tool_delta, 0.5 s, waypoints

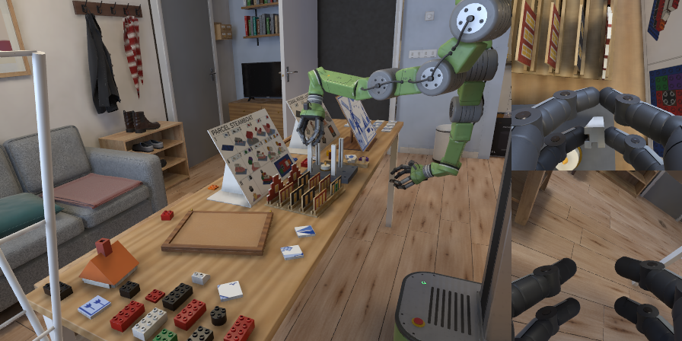R 634 642 1552, -67 42 62, 36 -55 76, 29, tips 18 -23 147, 18 22 147, -18 22 147, -18 -22 147. L 185 361 1309, -22 91 -35, -85 0 52, 0, tips 19 8 146, 18 -5 146, -18 -15 147, -18 13 147. Base. Camera 1278, -2 34 94, 100 7 0

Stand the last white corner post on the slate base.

R500500500500500500501t500500500i500500500m500500500r500500500 L491506506505505502500t500497499i500503499m500506498r500494498 B500500500
